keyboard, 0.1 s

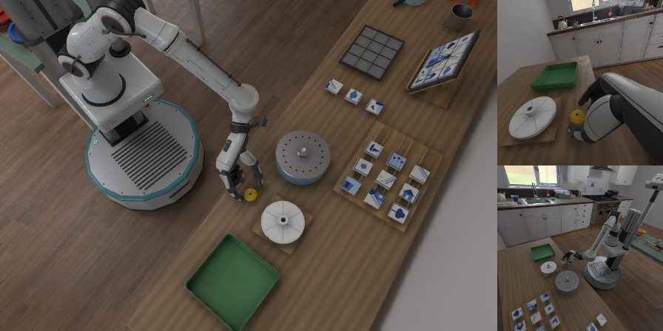R -29 1047 378, 42 72 -55, -79 0 -61, 35, tips 22 28 177, 22 106 179, 9 62 105, -14 58 93, -31 56 83. Camera 1092, -3 91 41, 100 3 0

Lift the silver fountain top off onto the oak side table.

> d10 r14 w8 q2 little 0 -1 0
